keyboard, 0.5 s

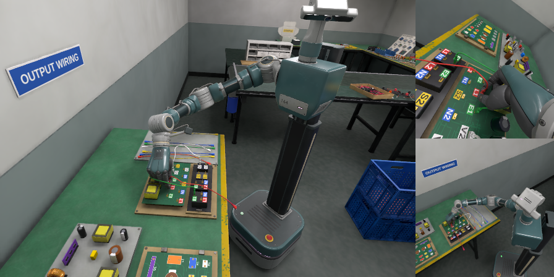R -115 581 588, 17 98 -9, -11 -7 -99, 0, tips 17 37 124, 16 56 125, 6 45 63, -10 43 56, -22 42 50. Base. Camera 1425, 3 54 84, 100 -5 0

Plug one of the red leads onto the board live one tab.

> a1 r14 s2 thumb -5 -37 18 index -7 37 20 middle 0 -1 7 ring 0 -2 7 little 0 -1 7
